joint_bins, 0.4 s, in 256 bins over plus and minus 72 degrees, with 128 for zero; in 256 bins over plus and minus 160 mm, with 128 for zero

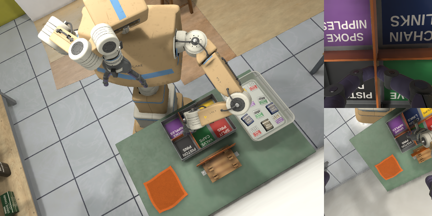R joints 154 -18 -124 51 69 108 -146, 254 44 618, 9 0 -100, 0 100 0, 126, tips 0 -74 146, 0 74 147. L joints 68 44 -110 116 -60 -29 100, 256 263 57, 1 -6 -100, -56 83 -6, 0, tips 0 4 145, 0 -8 146. Torso joints 645. Base. Camera 658 331 1440, -36 -16 -92, -10 99 -13

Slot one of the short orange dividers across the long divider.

128 128 128 128 128 128 128 255 128 128 128 128 128 128 125 127 128 125 131 127 125 0 128 128 128 128 129 127 128 128 128 128
